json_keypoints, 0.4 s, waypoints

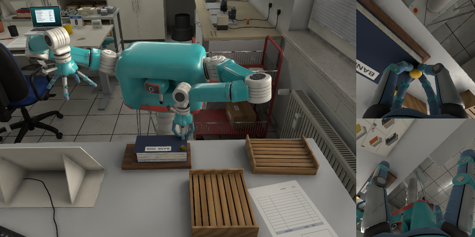R 357 -302 1062, -1 2 -100, -98 -19 1, 126, tips 0 -72 124, 96 0 109, 0 72 124, -96 0 109. L 320 154 844, 1 0 -100, -99 -15 -1, 19, tips 0 16 123, 16 0 123, 0 -17 123, -16 0 123. Base. Camera 1230 325 1583, -80 -17 -57, -19 98 -2
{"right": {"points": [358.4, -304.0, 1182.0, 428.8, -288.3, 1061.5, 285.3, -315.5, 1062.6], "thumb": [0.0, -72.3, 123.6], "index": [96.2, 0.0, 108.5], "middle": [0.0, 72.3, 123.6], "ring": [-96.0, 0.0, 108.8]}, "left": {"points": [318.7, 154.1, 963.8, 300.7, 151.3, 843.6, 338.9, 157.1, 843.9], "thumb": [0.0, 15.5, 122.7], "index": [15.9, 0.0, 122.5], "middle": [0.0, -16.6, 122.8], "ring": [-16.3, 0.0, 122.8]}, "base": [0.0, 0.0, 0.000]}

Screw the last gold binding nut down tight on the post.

{"right": {"points": [358.3, -303.9, 1182.1, 428.7, -288.3, 1061.5, 285.2, -315.5, 1062.7], "thumb": [0.0, -71.6, 123.7], "ring": [-95.3, 0.0, 109.0]}, "left": {"points": [318.6, 154.1, 964.4, 299.8, 150.5, 844.2, 339.3, 157.9, 844.6], "thumb": [0.0, 17.2, 122.9], "index": [17.7, 0.0, 122.6], "middle": [0.0, -18.1, 122.8], "ring": [-17.9, 0.0, 122.8]}, "base": [0.0, 0.1, 0.000]}
